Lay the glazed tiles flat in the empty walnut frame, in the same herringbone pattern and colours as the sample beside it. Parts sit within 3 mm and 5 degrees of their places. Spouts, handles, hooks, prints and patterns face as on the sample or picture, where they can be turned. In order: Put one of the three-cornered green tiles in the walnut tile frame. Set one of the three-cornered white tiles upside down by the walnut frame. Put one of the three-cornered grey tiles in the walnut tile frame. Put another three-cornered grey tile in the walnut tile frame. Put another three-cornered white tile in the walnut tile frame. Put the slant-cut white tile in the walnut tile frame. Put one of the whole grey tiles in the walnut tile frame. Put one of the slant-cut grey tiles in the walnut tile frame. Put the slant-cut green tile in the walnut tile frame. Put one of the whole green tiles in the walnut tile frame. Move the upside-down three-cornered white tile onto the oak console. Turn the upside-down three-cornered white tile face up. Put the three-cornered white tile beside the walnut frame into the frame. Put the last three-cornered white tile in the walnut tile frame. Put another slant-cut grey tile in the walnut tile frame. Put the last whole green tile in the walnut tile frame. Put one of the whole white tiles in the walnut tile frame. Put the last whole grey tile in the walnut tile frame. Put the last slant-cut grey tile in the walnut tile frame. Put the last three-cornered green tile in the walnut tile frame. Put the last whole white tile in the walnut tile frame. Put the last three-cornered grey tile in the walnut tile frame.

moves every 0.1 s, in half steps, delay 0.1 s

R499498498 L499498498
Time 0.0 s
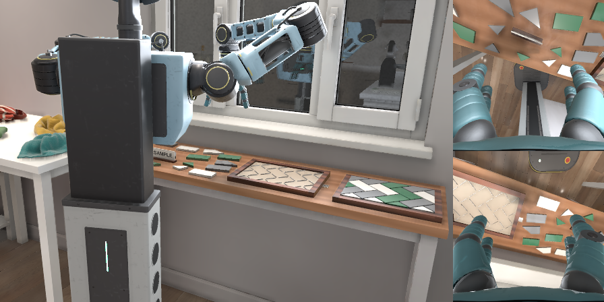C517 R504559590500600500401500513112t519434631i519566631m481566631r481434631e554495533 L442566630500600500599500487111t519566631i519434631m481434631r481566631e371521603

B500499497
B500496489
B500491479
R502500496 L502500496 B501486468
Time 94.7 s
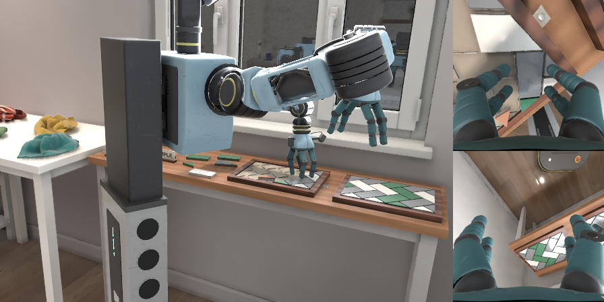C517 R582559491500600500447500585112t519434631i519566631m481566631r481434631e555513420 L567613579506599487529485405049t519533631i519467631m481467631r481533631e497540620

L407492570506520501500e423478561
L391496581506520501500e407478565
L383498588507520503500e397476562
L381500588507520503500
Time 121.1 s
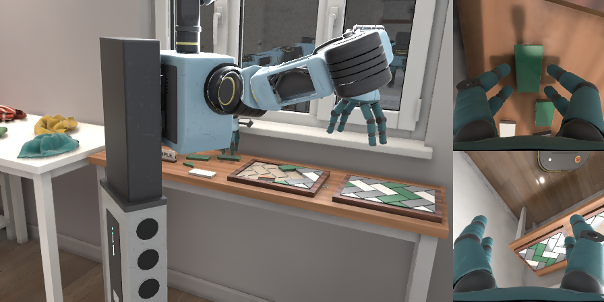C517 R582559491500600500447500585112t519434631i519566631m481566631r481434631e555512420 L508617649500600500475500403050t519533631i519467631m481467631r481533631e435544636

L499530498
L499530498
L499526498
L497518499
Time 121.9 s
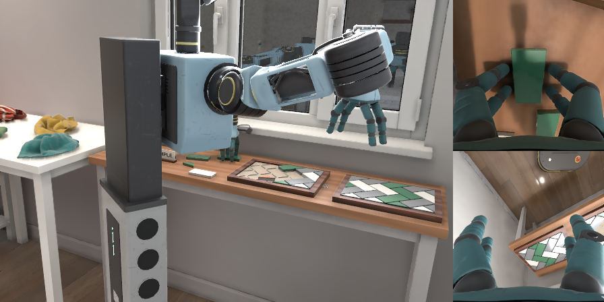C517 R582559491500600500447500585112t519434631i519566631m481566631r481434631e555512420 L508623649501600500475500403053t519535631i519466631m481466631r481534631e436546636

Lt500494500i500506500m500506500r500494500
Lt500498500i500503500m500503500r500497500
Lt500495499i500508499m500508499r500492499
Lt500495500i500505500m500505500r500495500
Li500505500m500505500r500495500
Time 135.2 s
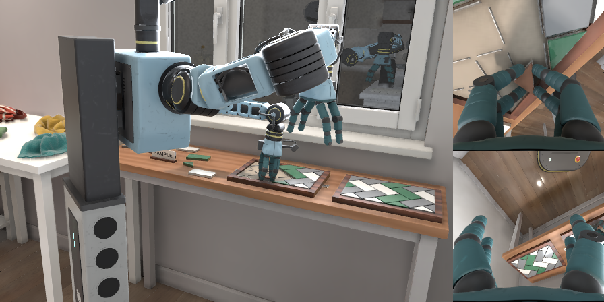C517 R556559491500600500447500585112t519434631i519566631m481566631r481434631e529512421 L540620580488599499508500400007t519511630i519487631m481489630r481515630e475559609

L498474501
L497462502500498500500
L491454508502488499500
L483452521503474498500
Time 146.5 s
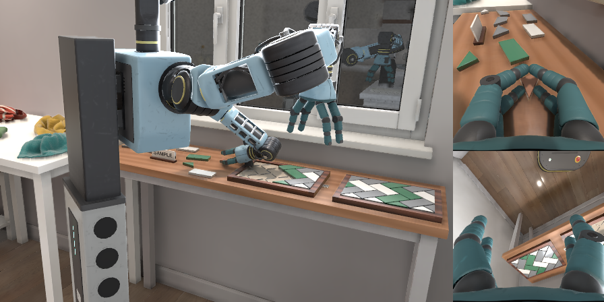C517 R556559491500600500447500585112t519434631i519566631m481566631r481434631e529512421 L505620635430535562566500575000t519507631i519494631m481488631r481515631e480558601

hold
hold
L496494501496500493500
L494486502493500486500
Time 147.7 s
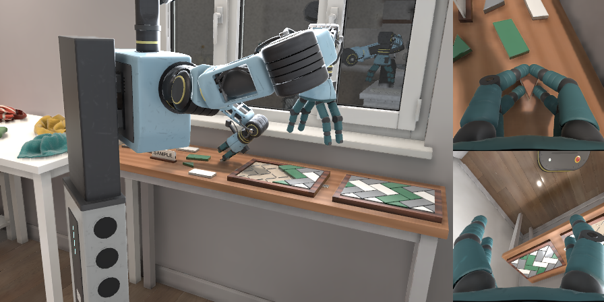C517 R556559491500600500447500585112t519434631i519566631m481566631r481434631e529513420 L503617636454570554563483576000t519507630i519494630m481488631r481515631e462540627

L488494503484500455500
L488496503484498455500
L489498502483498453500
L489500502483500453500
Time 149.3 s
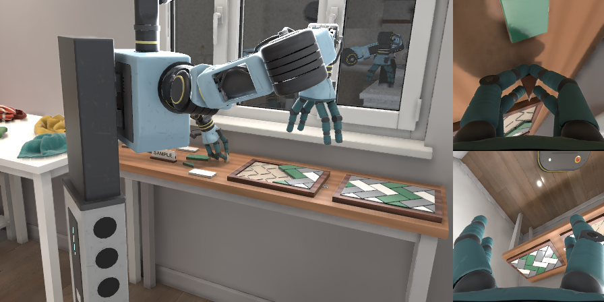C517 R556559492500600500447500585112t519434631i519566631m481566631r481434631e529512421 L500620637543587523531462587000t519507630i519494630m481488631r481515631e408539637

L500512500
L499510498
L497508499
L497508499500500500500
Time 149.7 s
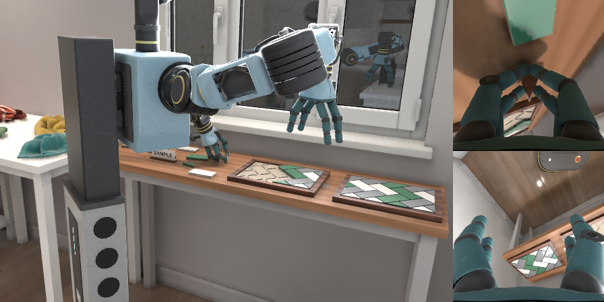C517 R556559491500600500447500585112t519434631i519566631m481566631r481434631e529512421 L500621637545586522530462587000t519507630i519494630m481489631r481515632e408539637

L498506501
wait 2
L498504501t500499500i500502499m500503499r500494498
Lt500505501i500495500m500498500r500498499
L498502501t500511501i500488501m500493501r500503500
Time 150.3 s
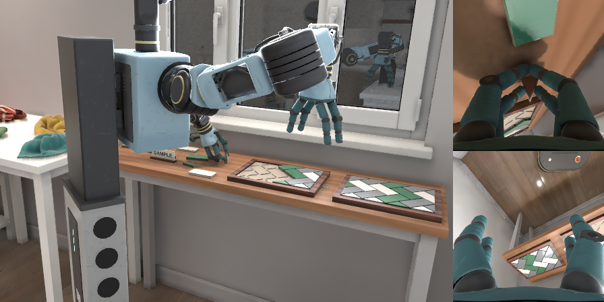C517 R556559491500600500447500585112t519434631i519566631m481566631r481434631e529512421 L500621637546586522530462587000t519508630i519494630m481489630r481516631e408539637

Lt500512501i500486501m500491501r500504500
Lt500508500i500487501m500492501r500505500
Li500487502r500503500
Li500486502m500498500
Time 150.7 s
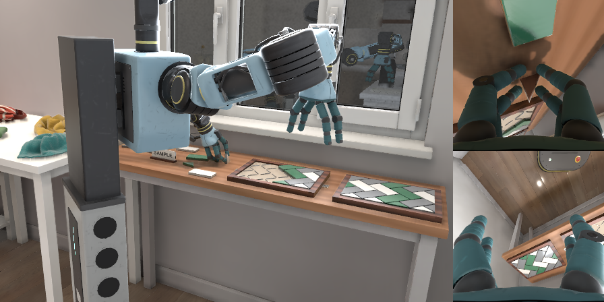C517 R556559492500600500447500585112t519434631i519566631m481566631r481434631e529512421 L500621637545586522530462587015t519520631i519488629m481481631r481520631e408539637

Li500485503
L498496497501498504500i500485503
L499492496502498506500i500485503
L504490495503496512500i500485503
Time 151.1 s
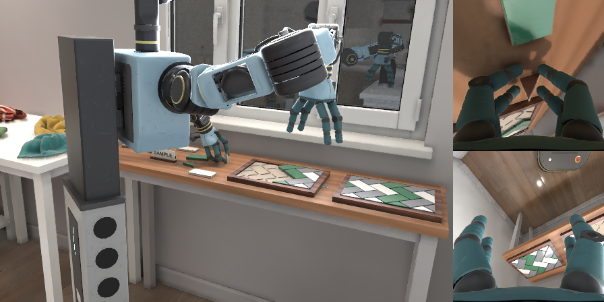C517 R556559492500600500447500585112t519434631i519566631m481566631r481434631e529512421 L500620637544587523530462587023t519520631i519481630m481479631r481521631e408539637

L507492493506494516500i500488503e540490509
L510494493505492518500e550490510
L510494493506490520500i500494502e552494509
L510494493506490520500i500497501e552500506
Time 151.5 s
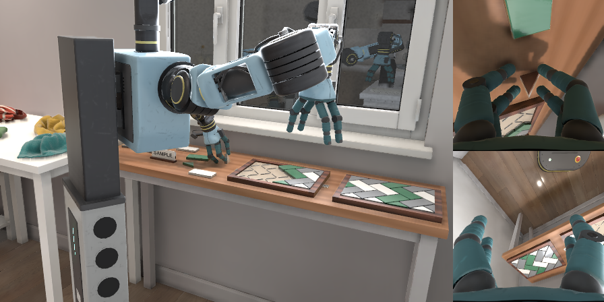C517 R556559492500600500447500585112t519434631i519566631m481566631r481434631e529512421 L501619636534590527530462587032t519520631i519472632m481479631r481521631e415538639

L510494493508492519500i500501500e555500504
L510496493508492519500i500506499
L511496495508492519500i500508499
L511498495506490520500i500507499
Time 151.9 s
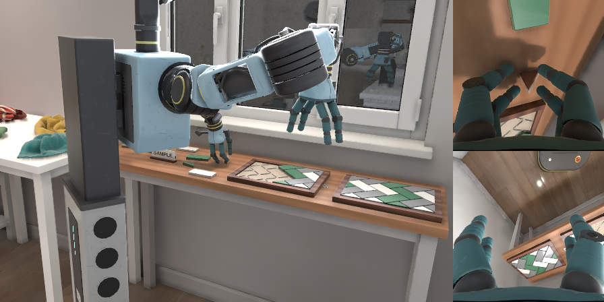C517 R556559492500600500447500585112t519434631i519566631m481566631r481434631e529512421 L503619635522592533530462587029t519520631i519475632m481479631r481521631e424538639

L511496495506490520500i500505499
L511498495506492520500
L511498495508492519500
L511500495508492519500
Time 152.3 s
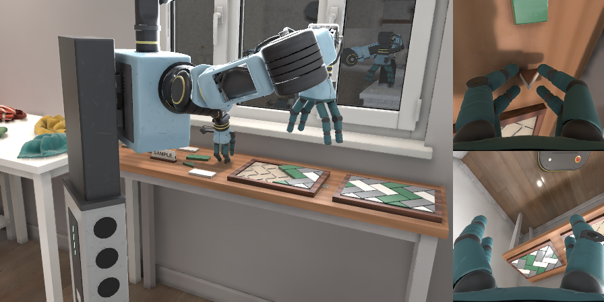C517 R556559492500600500447500585112t519434631i519566631m481566631r481434631e529513421 L505619635509593537530462588024t519520631i519479631m481479631r481521631e434538638

L511500495508492519500
L511502495506492520500
L512502497506492520500
L511504498508492519500
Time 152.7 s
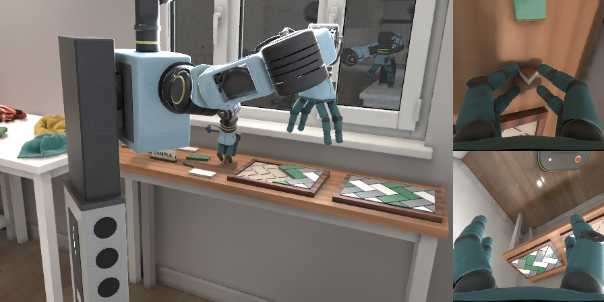C517 R556559492500600500447500585112t519434631i519566631m481566631r481434631e529513421 L507619634498591540530462587024t519520631i519479631m481479631r481521631e443538636

L511504498508492519500
L511504498508490519500
L509504496505492518500
L508504497506494516500
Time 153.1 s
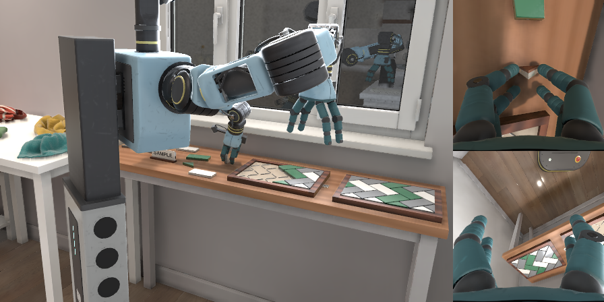C517 R556559492500600500447500585112t519434631i519566631m481566631r481434631e529513421 L509620634485589544530462587024t519520631i519479631m481479631r481521631e452540633

L505502497505496511500
hold
L500500500501498502500
L498500501
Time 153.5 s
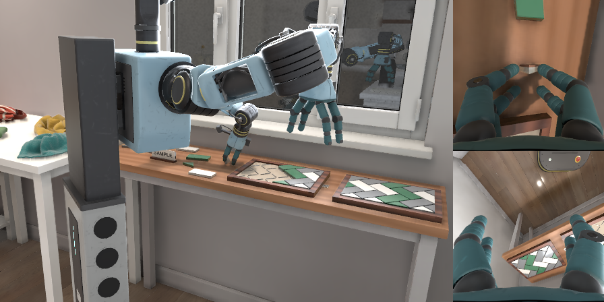C517 R556559491500600500447500585112t519434631i519566631m481566631r481434631e529513421 L510620633478586546530462587024t519520631i519479631m481480631r481521631e456540631

hold
hold
Lt500495500i500505500m500505500r500494500
hold
Lt500495500i500505500m500505500r500494500
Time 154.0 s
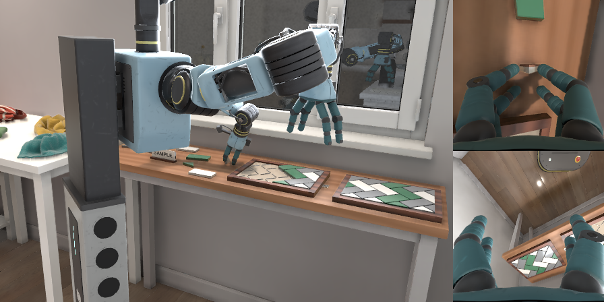C517 R556559491500600500447500585112t519434631i519566631m481566631r481434631e529513421 L510620634478586545530462587020t519518631i519481631m481482631r481518631e456540631

L497500499t500495500i500505500m500505500r500494500
Lt500495500i500505500m500505500r500494500
Lt500495500i500505500m500505500r500494500
Lt500501500i500501500m500505500r500494500
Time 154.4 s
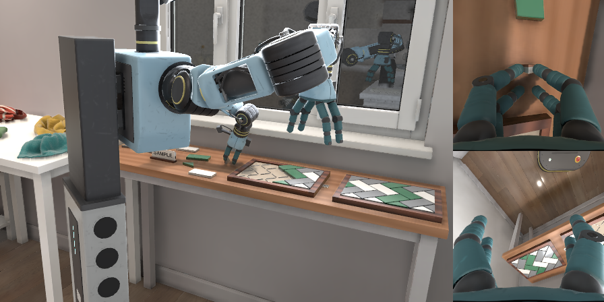C517 R556559491500600500447500585112t519434631i519566631m481566631r481434631e529513420 L510620634478586545530462587010t519513631i519486631m481488631r481511631e456540631

Lt500501500m500505500r500494500
Lt500500499m500505500
Lt500498499i500503499m500501500r500499499
Lt500495498i500508497m500505497r500494497
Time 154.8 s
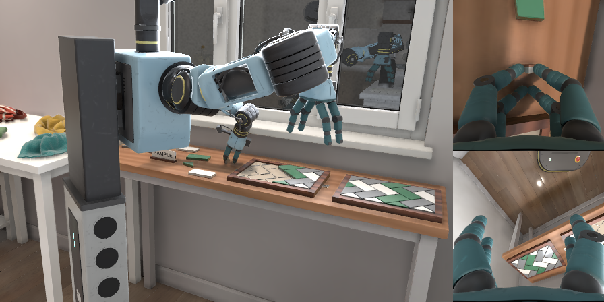C517 R556559491500600500447500585112t519434631i519566631m481566631r481434631e529513421 L510620634478586545530462587009t519513631i519487631m481492631r481506631e456540631

Lt500494498i500509496m500506496r500493496
Li500507497m500505497r500494497
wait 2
L497492499498500497500i500507498m500505498
L496486501496500491500m500506498r500494498
L496482501495500482500i500508497r500494497
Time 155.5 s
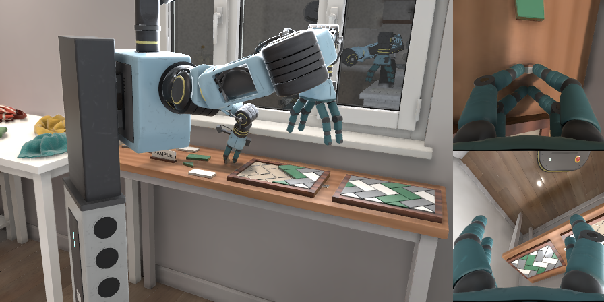C517 R556559491500600500447500585112t519434631i519566631m481566631r481434631e529513420 L510619634480587545529462588008t519512631i519488631m481493630r481505631e455540632

L496486501493500476500
L496490501491500472500i500509496r500493497
L496492501489500469500t500495498m500507497
L494492502489500469500
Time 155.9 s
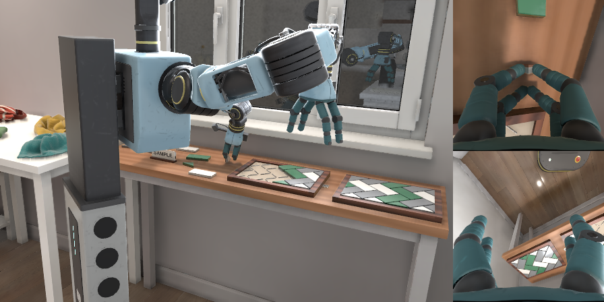C517 R556559491500600500447500585112t519434631i519566631m481566631r481434631e529513420 L510618634493591540524462590007t519512631i519488631m481493631r481505630e446538635

L494492502489500469500t500494498i500509497
L494494502490500471500
L494494502489500469500i500510496m500508496r500492496
L494496502489500469500
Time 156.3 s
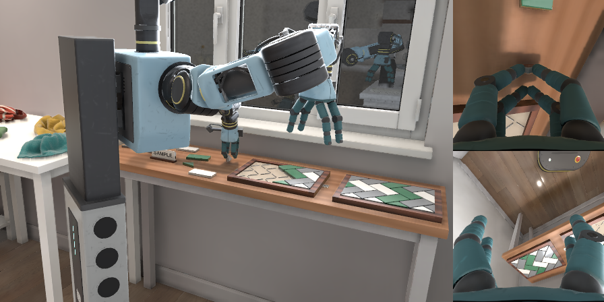C517 R556559492500600500447500585112t519434631i519566631m481566631r481434631e529513421 L509617634510593534517464592007t519512631i519488631m481493630r481505631e435538638

L494496502489500469500i500511496
L493496500490500471500
L493496500490500471500t500494498r500491496
L493498500489500469500i500511495m500509496
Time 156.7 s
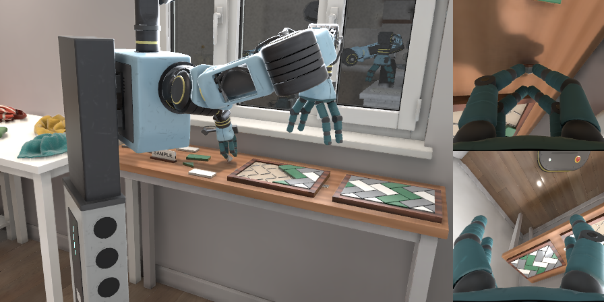C517 R556559492500600500447500585112t519434631i519566631m481566631r481434631e529513421 L509616634529592528510468594007t519512631i519488631m481493630r481505630e425539639

L492498503489500469500t500493497
L492498503489500469500
L492500503490500471500t500492497i500512495m500510496r500490495
L493500500493500476500m500510495
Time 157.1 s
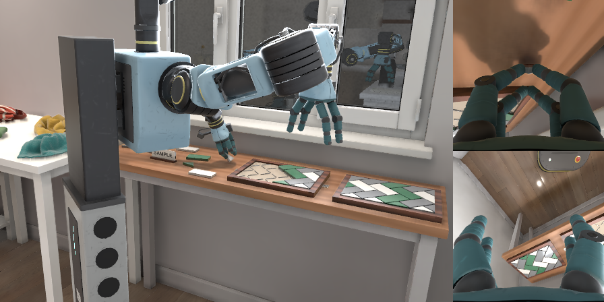C517 R556559492500600500447500585112t519434631i519566631m481566631r481434631e529513421 L508616634543587522505473596007t519512631i519488631m481493630r481505630e415540638

L494500499495500482500i500513495r500489495
L496504498m500511495
L498510501497500495500i500513494
L495514503490496499500
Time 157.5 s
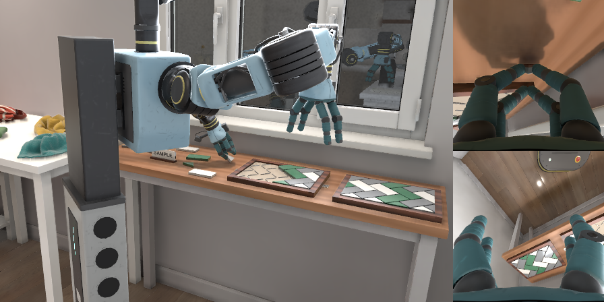C517 R556559492500600500447500585112t519434631i519566631m481566631r481434631e529512421 L508617634550584520503475597007t519512631i519489631m481493630r481505630e411540638

L493514504483490500500
L491514508477486501500
L491514508473488503500
L494516509472490505500e507490503
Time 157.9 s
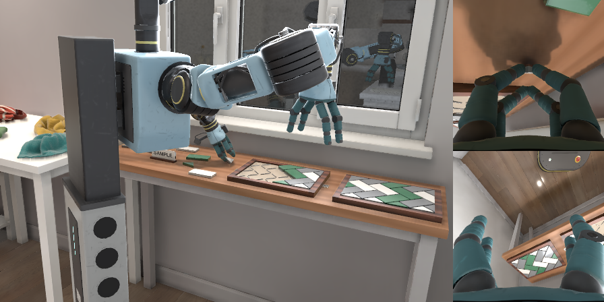C517 R556559492500600500447500585112t519434631i519566631m481566631r481434631e529512421 L507619635549586513497487599007t519512631i519489631m481493630r481505630e411540638

L497516507472494505500e511496502
L499512506479496502500t500494498i500510496m500509496r500490495e508498502
Lt500499500i500501500m500506498r500494497e503500501
Li500499501
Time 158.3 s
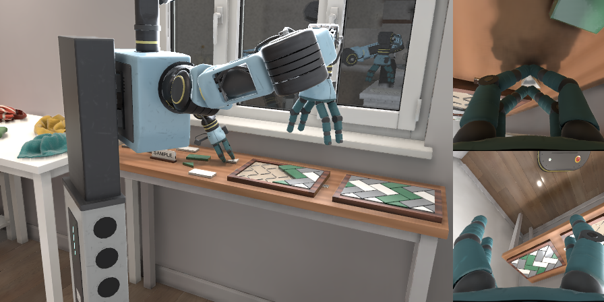C517 R556559492500600500447500585112t519434631i519566631m481566631r481434631e529512421 L507622636547588503494500600000t519507629i519496628m481493630r481505630e412539638

Lt500499500i500501500m500507497r500493497
Lt500498502i500500503m500503501r500499501
hold
Lt500497501i500502502m500503500
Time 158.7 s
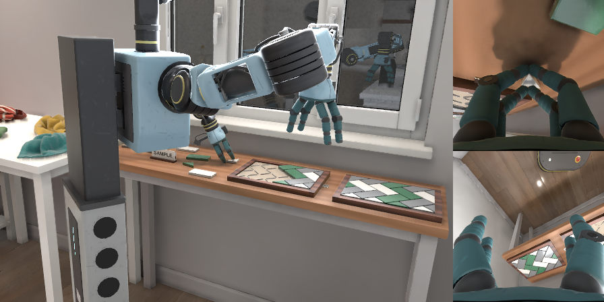C517 R556559491500600500447500585112t519434631i519566631m481566631r481434631e529512421 L506621636547588503494500600000t519507631i519493631m481493632r481506632e412539638

Lt500497498i500504498m500506497r500494497
L500500500t500494497i500508496m500511495r500490495
Lt500490495i500513493m500515492r500485492
Li500514494m500516493
Li500513494r500485493
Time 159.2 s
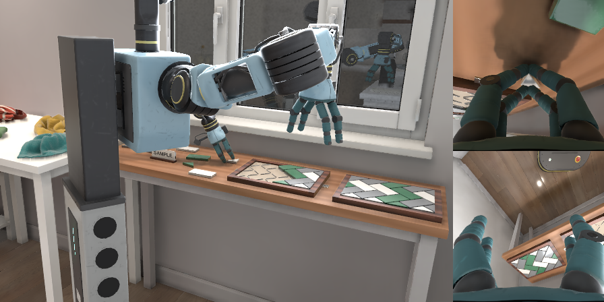C517 R556559492500600500447500585112t519434631i519566631m481566631r481434631e529512421 L506621636547588503494500600000t519506631i519495631m481494631r481505631e412539638

hold
Lt500492496i500512494m500514493r500486493
Lt500499498i500504497m500505496r500495496
L497498499t500509500i500492500m500492499r500508499
Lt500514500i500485500m500485499r500514499
Lm500486500r500514500
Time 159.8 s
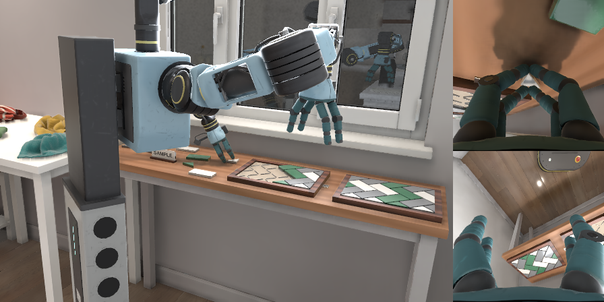C517 R556559492500600500447500585112t519434631i519566631m481566631r481434631e529512421 L506621636547588503494500600008t519513631i519489630m481489631r481511631e411539638

L499498498
hold
hold
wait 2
L499498498
